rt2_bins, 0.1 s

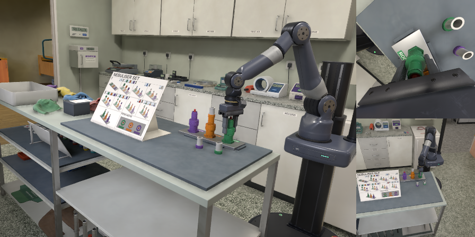R 440 -259 82, 0 0 -100, 98 -22 -1, 47. Base. Camera 1486 324 421, -74 -63 -25, -66 75 6

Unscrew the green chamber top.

0 129 128 128 127 129 165 152 128 128 128
